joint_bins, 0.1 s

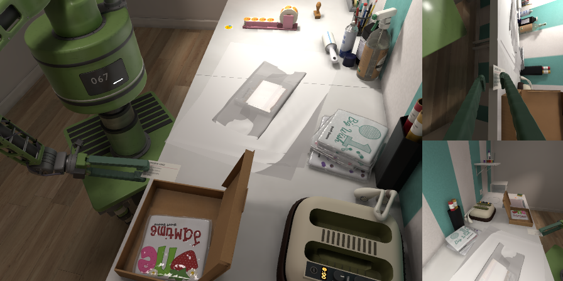R joints 55 94 99 -114 -60 76, 397 -29 0, 38 83 -41, 17 37 91, 44. Torso joints 139. Camera 1127 -90 886, -60 29 -75, 52 85 -9

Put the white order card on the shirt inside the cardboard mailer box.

127 126 131 128 128 128 51 128
